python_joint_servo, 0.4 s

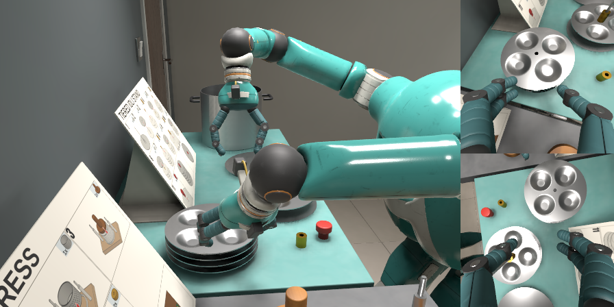R joints 131 58 -83 91 -62 74 -105, 532 -32 1049, 7 36 -93, 97 -24 -2, 63, tips 0 -41 146, 12 40 147, -12 40 147. L joints -61 145 84 68 -34 64 -167, 605 195 980, 13 -64 -75, -99 -7 -11, 63, tips 0 41 145, 12 -40 147, -12 -39 146. Torso joints 400. Base. Camera 726 766 1356, -20 -91 -36, -98 22 -2
right.servo_j([2.285, 1.020, -1.445, 1.591, -1.074, 1.289, -1.827])
right.gripper.move(0.063)
right.move_thumb(0.000, -0.041, 0.146)
right.move_index(0.012, 0.040, 0.147)
right.move_middle(-0.012, 0.040, 0.147)
left.servo_j([-1.060, 2.536, 1.468, 1.191, -0.596, 1.115, -2.909])
left.gripper.move(0.063)
left.move_thumb(0.000, 0.041, 0.145)
left.move_index(0.012, -0.040, 0.147)
left.move_middle(-0.012, -0.039, 0.146)
torso.move(0.400)
base.move(0.000, 0.000, 0.000)

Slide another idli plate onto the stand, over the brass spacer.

right.servo_j([2.000, 1.025, -1.333, 1.506, -1.067, 0.961, -2.223])
right.gripper.move(0.064)
right.move_thumb(0.000, -0.040, 0.146)
right.move_index(0.012, 0.040, 0.146)
right.move_middle(-0.012, 0.041, 0.146)
left.servo_j([-1.057, 2.533, 1.468, 1.195, -0.598, 1.113, -2.905])
left.gripper.move(0.064)
